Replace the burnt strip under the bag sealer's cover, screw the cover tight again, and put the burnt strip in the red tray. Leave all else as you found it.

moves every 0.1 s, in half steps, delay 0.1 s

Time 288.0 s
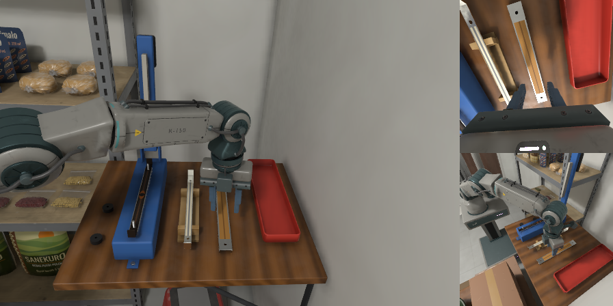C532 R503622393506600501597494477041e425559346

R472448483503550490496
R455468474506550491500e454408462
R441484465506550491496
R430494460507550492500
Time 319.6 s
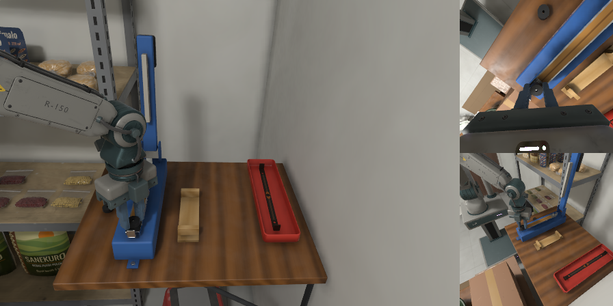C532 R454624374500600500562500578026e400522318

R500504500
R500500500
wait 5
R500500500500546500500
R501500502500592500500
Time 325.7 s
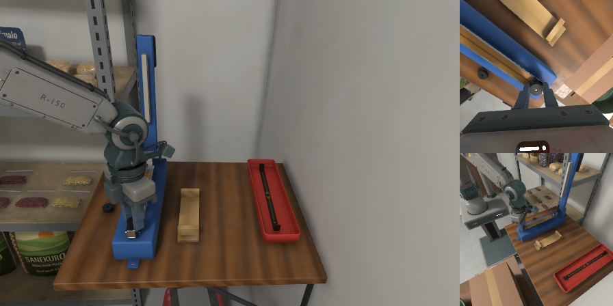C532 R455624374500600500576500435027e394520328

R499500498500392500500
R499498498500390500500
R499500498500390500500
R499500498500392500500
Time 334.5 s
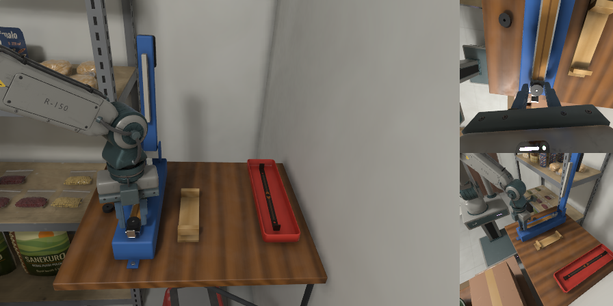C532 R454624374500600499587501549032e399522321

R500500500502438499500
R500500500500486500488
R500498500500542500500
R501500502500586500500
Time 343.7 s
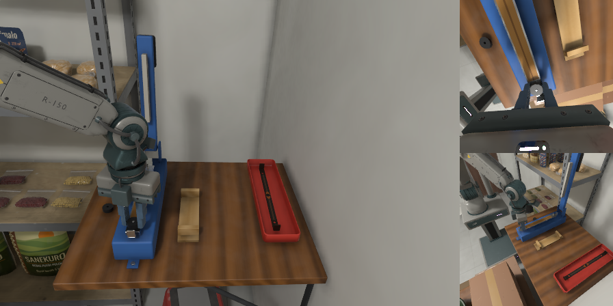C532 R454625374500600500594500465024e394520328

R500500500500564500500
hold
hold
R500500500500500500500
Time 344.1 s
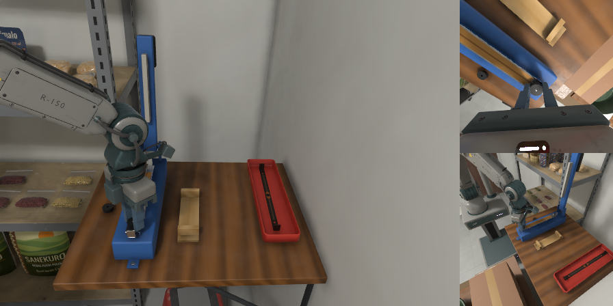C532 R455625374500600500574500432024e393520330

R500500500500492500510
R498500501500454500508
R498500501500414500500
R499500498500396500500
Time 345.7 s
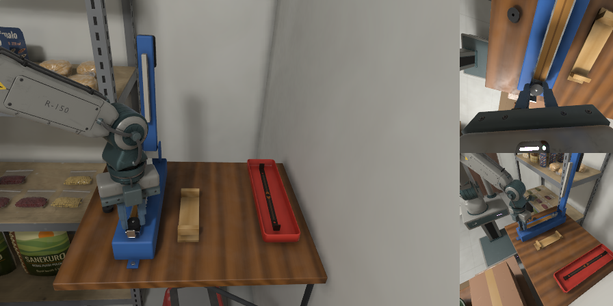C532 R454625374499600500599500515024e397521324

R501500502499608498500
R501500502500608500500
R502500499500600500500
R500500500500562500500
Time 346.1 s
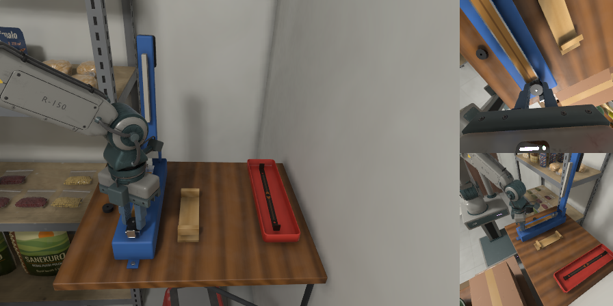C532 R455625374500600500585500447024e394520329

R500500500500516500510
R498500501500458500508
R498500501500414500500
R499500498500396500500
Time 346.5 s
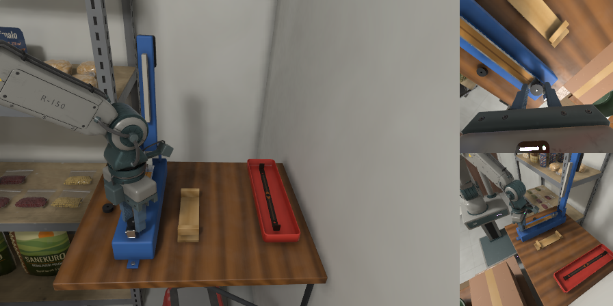C532 R454625374500600500588500452032e394520327

R499498498500392500500
R497500500500390500500
R498500501500392500500
R499500498500392500500
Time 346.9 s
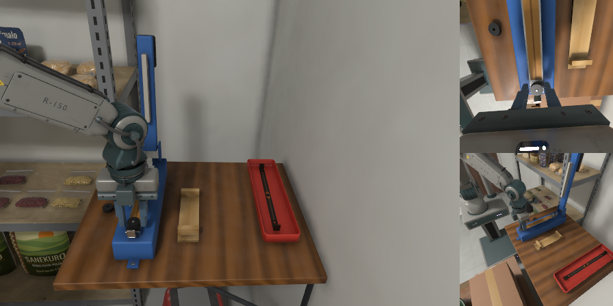C532 R454625374500600500592500540032e397521323

R499500498500400500500
R499500498501438502500
R500500500501486502488
R500500500500542500500
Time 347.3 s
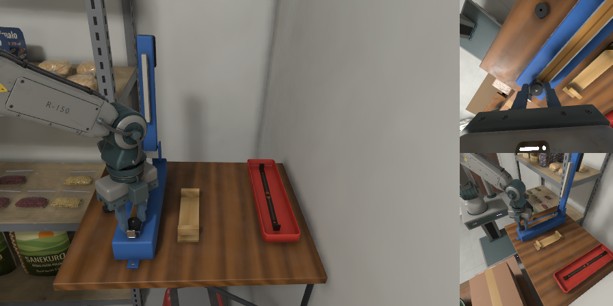C532 R454625374499600500563500578032e400522319

R501500502499586498500
R501500502499606498500
R501500502500608500494
R501500502500608500500
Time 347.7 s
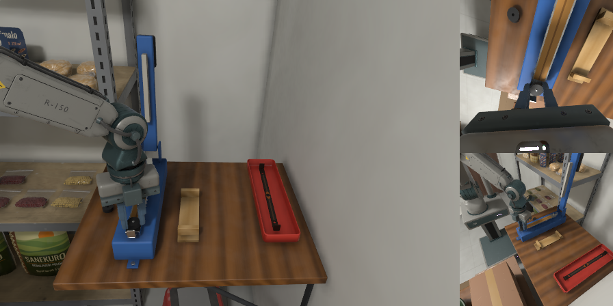C532 R454625374500600500599500516024e396521324

R502500499500608500500
R502500499500608500500
R502500499500602500500
R500500500500564500500
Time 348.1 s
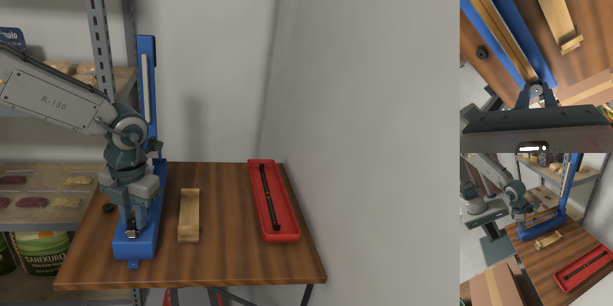C532 R455625374500600500585500447024e393520329

R500500500500514500510
R498500501500458500508
R498500501500414500500
R499500498500394500500
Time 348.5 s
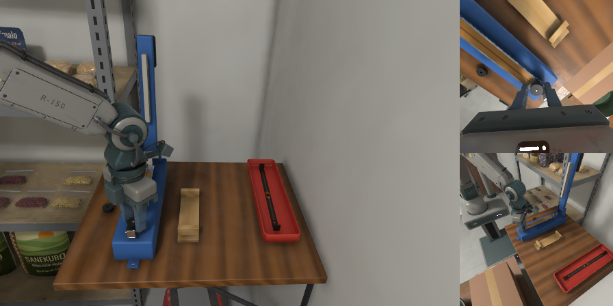C532 R454625374500600500587500451032e394520328

R499500498500392500500
R497500500500392500500
R497500500500392500500e520508470
R499500498500392500500
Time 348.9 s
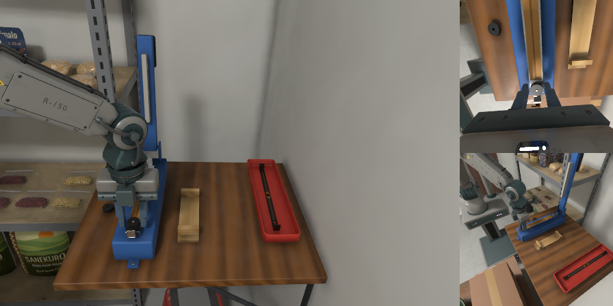C532 R454625374500600500592500540032e398521322

R500500497501398502500
R498500501501436502500
R500500500500486500488
R500498500499542498500
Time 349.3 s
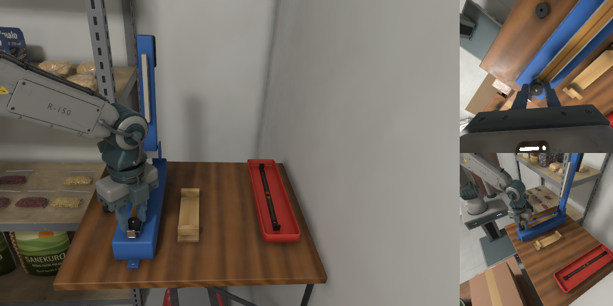C532 R454625374499600500563500578031e400523319

R501498502500586500500
R501498502500606500500
R501498502500610500494
R501498502499610498500
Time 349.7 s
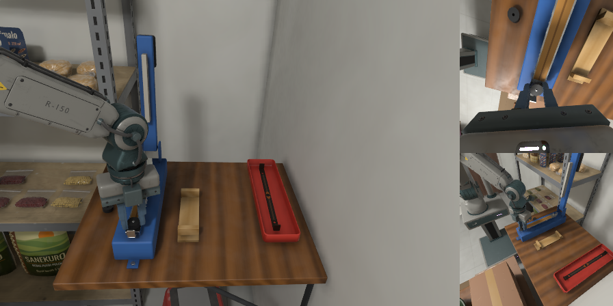C532 R454625374500600500599500515024e397521324

R501498502499608498500
R501500502500608500500
R500500500500600500500
R500498500500562500500
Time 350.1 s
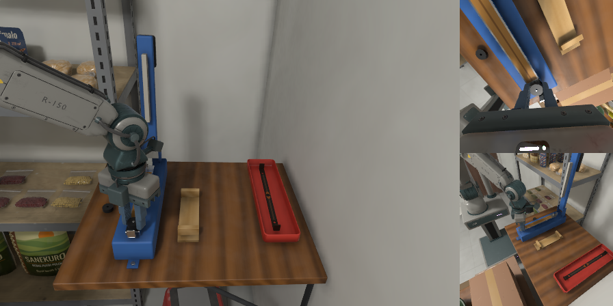C532 R455625374500600500580500440024e394520329

R500498500500522500500
hold
hold
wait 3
R500496503
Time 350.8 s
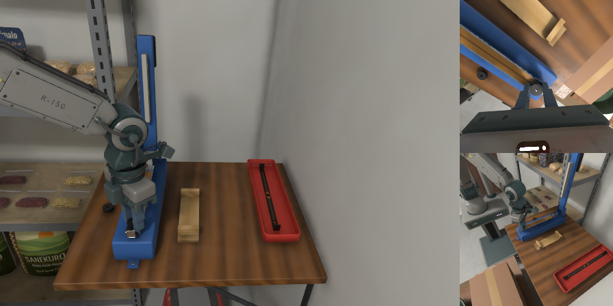C532 R455625374500600500574500432024e393520329

hold
hold
R500500500
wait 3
R498498501500454500510
R498496504500410500508
R498498501500394500500
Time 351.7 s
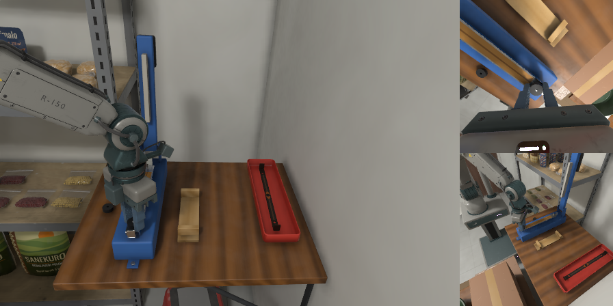C532 R454624374500600500592500460033e394520328

R499500498501392502500
R499500498501390502500
R499500498500392500500
R497500500500392500500
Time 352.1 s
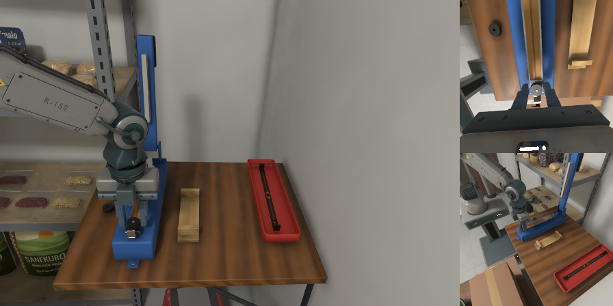C532 R454624374500600500592500540032e398521322

R497500500500400500500
R500500497500438500500
R499500498500486500487
R500500500500542500500
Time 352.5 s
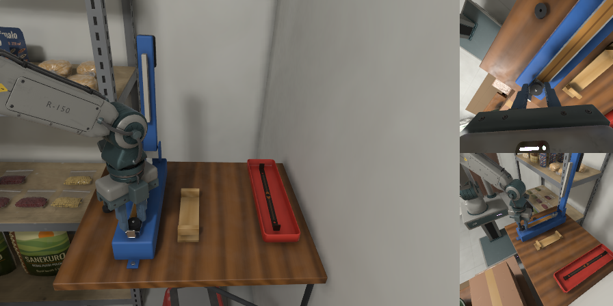C532 R454624374500600500564500577024e399522319

R501500502500586500500
R501500502500604500492
R501500502500608500500
R501500502500608500500
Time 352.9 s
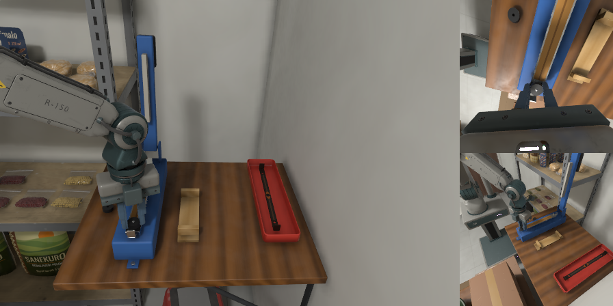C532 R454624374500600500599500516024e396521324

R501500502500606500500
R501500502500590500500
R500500500500570500500
R500500500500554500500
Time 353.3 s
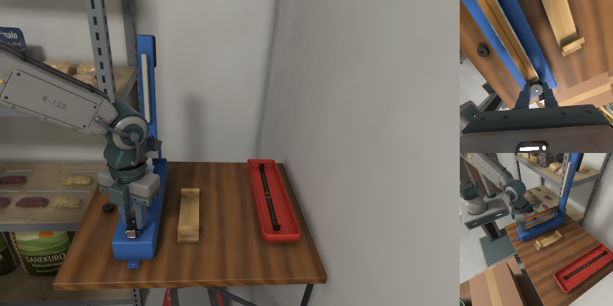C532 R455624374500600500591500458024e394520328

R500500500498542501500
R500500500498530501500
R499500498500522500500
R497500500500514500500
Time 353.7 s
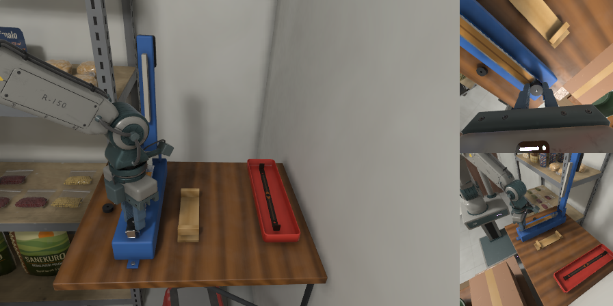C532 R455624374500600500576500435025e393520330

hold
hold
R497500500500502500510
R497500500500502500509
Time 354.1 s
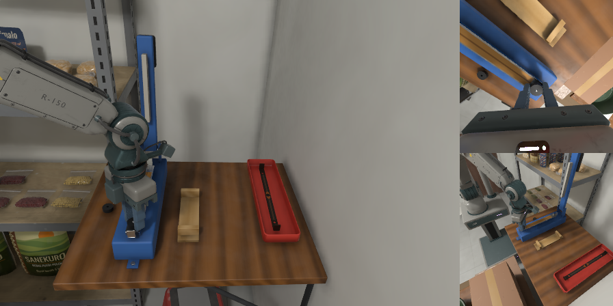C532 R455624374500600500574500433030e393520330

hold
hold
R502498499
R500484500
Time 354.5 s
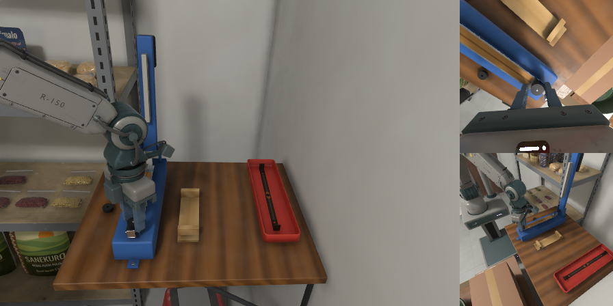C532 R454624374500600500574500432034e393520330

R496470505500498500500
R483470520505488496500
R471482535508476494500
R462492546510470493500
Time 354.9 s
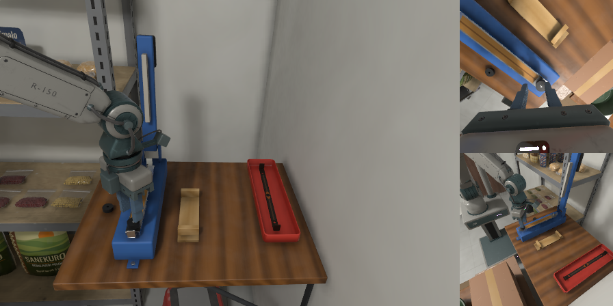C532 R450619379503600504581500442034e389517329

R457500553510468490500
R455502554510466487500
R454500555510466487500
R455500554510466487500
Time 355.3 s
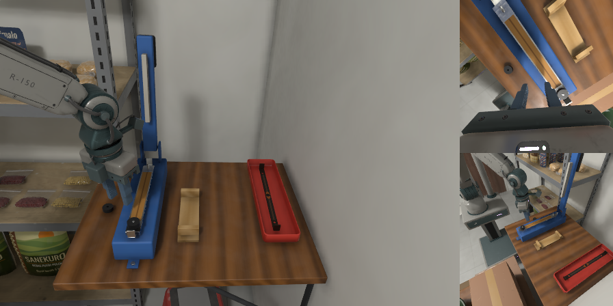C532 R442619390509599512592496461034e383515329

R457502553509466488500
R459506549508466487500
R464514545508468484504
R474528535508468484500
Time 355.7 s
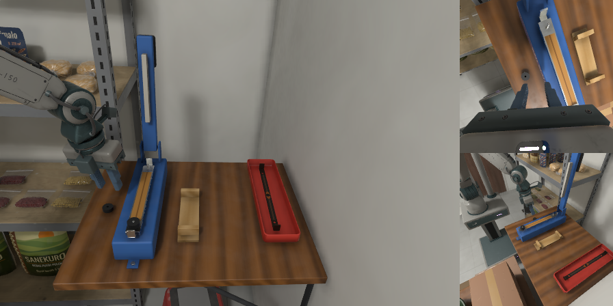C532 R432621402517596522598486488038e380514331

R481538524506468485500
R490538513505474486500
R496530505504482489500
R501518502
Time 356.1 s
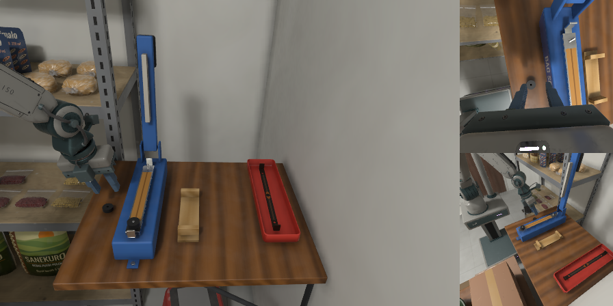C532 R430628405521594528597477504038e382515333

R502506499500498500503
R500500500
hold
hold
hold
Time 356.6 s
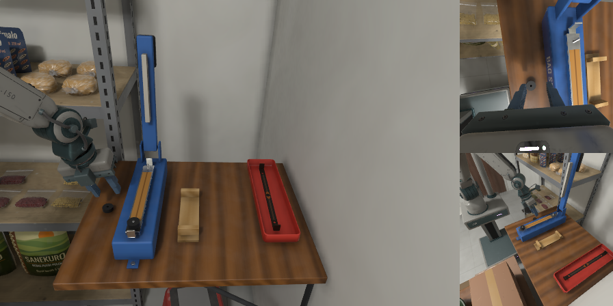C532 R430629405520594528597477505041e382515333

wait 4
R502500499
hold
hold
hold
R498510497492500506497
R496522495485500514500
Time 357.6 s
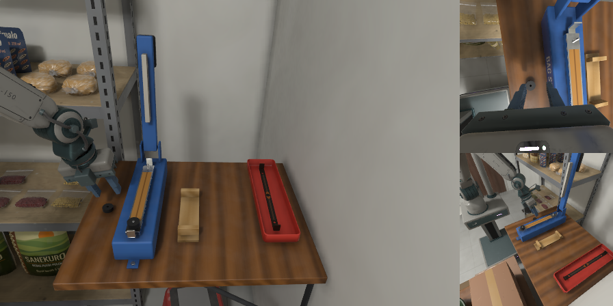C532 R430629404520594528597478505040e383516333

R496528495479500518500
R496526495477500520500
R495526496477500520500
R495526494480500517500
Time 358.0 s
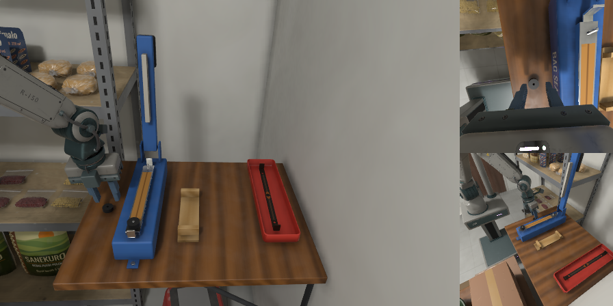C532 R429636403505599510600495507038e392521338

R498524497488500511500
R499522498
R500520500
R499518498
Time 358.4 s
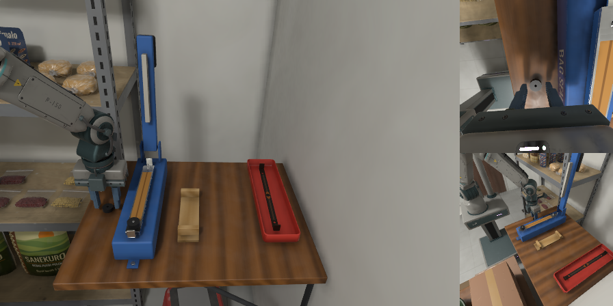C532 R429640403500600505600500508038e396525341

hold
R502502499
hold
R500500500500500500482
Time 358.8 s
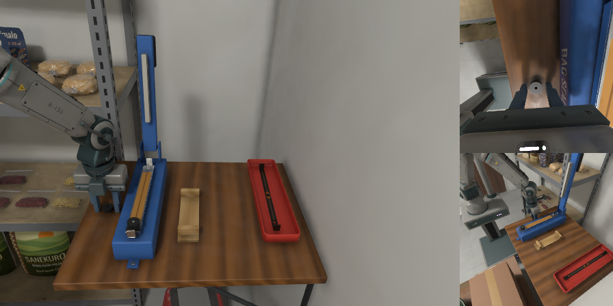C532 R429642403500600505600500508038e396526342

hold
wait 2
R502500499500500500492
hold
R500500500
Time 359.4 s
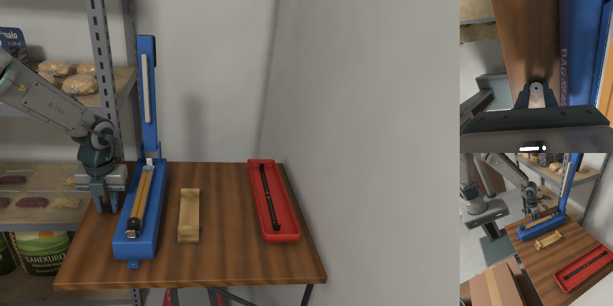C532 R429642403500600505600500508026e396526342

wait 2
R500484500500498500500
R500464500500496500500
R499442498500484500500
R500430500500472500500
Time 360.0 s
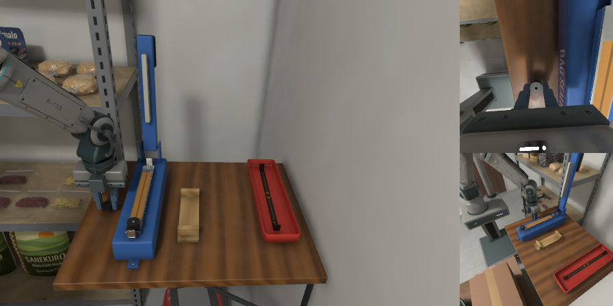C532 R429635403499600505599500513026e394523339

R504424502500466500500
R510428507498464501500
R523444517498464501500
R536462528500464500500
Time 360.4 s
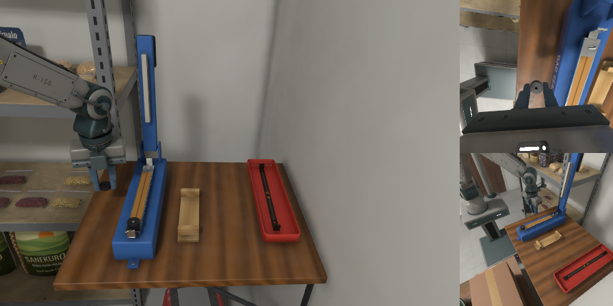C532 R431621404498600505593500536026e392521335

R550482540500464500500
R561492547500464500500
R563500553500464500500
R557502555502466499500
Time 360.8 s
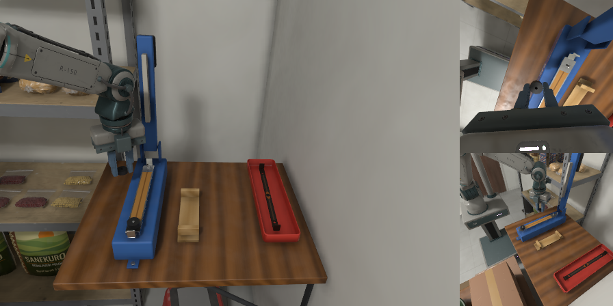C532 R442617413497600503580501560026e403530341

R540502560503468500500
R523502557503472500500
R511508542502482499500
R504512522499490498500
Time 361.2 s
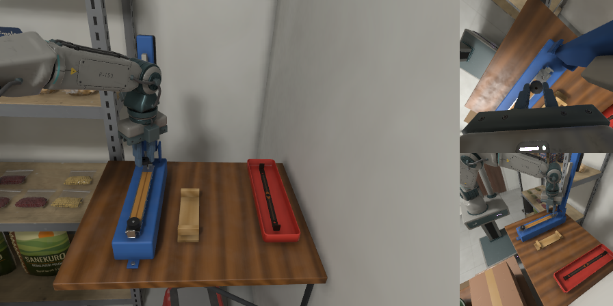C532 R450619426496600503564500577026e409540349

R500510507
hold
hold
hold
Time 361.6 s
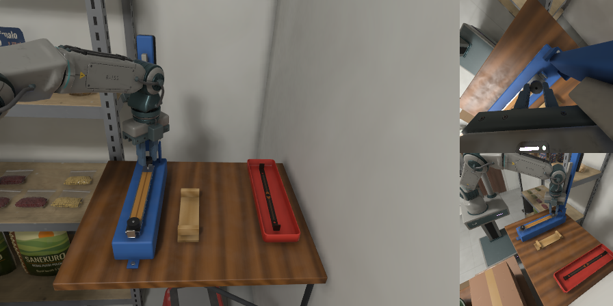C532 R450620427496600503562501578026e410541351

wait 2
R500502500
R500506500
R500506500
R500506500
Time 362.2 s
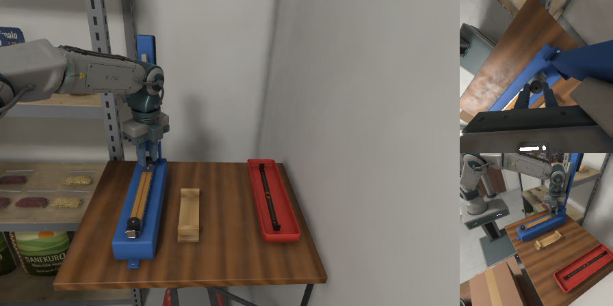C532 R450621427496600503562501578026e410542351

R500506500
R500506500
R500506500
R500506500
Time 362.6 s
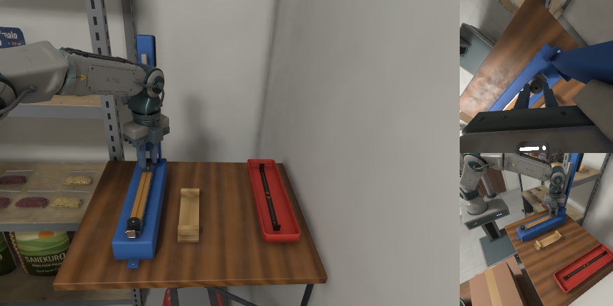C532 R450622427496600503562501578026e410542351

R500506500
R500506500
R500506500
R500504500
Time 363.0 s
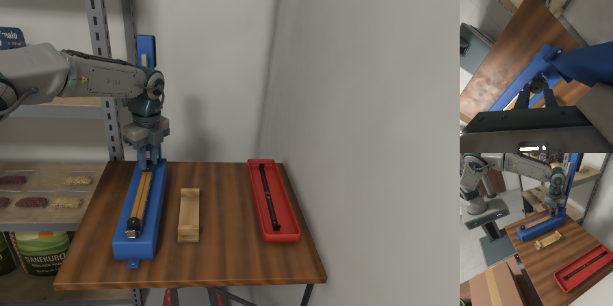C532 R450623427496600503562501578026e410542351

R499504498
R499504498
R500504500
R500500500
hold
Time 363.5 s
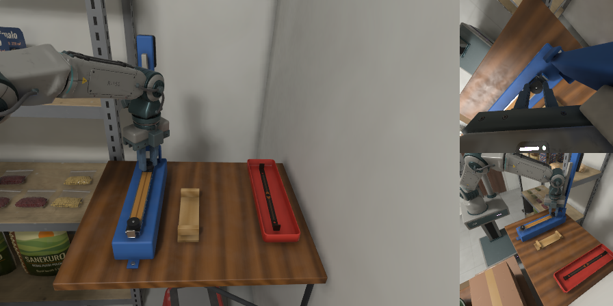C532 R450624427496600503562500578026e411543351

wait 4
R499500498500546500500
R499500498500592500500
R497500500500606500500
R497500500500608500500
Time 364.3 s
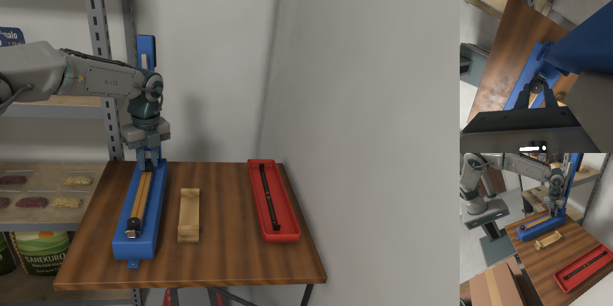C532 R450624427498600505594500535026e407539352

R497502500500608500500
R497502500500608500500
R497502500500608500500
R497502500498600501500
